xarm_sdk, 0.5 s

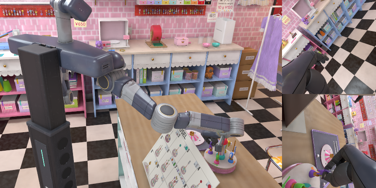R 318 -627 118, 48 -3 -88, 11 99 3, 0, tips 15 33 125, 17 52 126, 6 45 63, -10 43 56, -22 42 51. L 411 368 220, 0 0 -100, -92 -39 1, 96, tips 15 12 123, 21 -106 124, 4 -106 125, -13 -107 122, -28 -104 102. Base. Camera -703 -842 858, 77 47 -44, 53 -85 3
right.set_servo_cartesian([317.6, -627.4, 118.0, 178.0, 28.6, 172.6])
right.set_gripper_position(2)
right.move_thumb(15.5, 33.1, 124.9)
right.move_index(16.5, 51.8, 125.6)
right.move_middle(6.1, 44.8, 63.1)
right.move_ring(-10.2, 42.8, 56.1)
right.move_little(-21.9, 42.1, 50.7)
left.set_servo_cartesian([410.5, 367.9, 219.8, 179.7, -0.1, -66.9])
left.set_gripper_position(850)
left.move_thumb(15.0, 12.0, 123.1)
left.move_index(21.1, -105.7, 124.2)
left.move_middle(4.0, -106.2, 125.3)
left.move_ring(-12.6, -106.9, 121.5)
left.move_little(-28.2, -104.4, 102.2)
base.move(0.0, 0.0, 0.0)

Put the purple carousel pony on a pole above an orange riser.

right.set_servo_cartesian([317.5, -627.3, 115.2, 178.0, 28.5, 172.6])
right.set_gripper_position(0)
right.move_thumb(17.8, 46.4, 120.9)
right.move_index(17.7, 46.0, 123.1)
right.move_middle(6.1, 44.9, 63.1)
right.move_ring(-10.4, 43.0, 56.1)
right.move_little(-21.3, 41.7, 50.9)
left.set_servo_cartesian([410.4, 367.9, 219.6, 179.7, -0.1, -66.9])
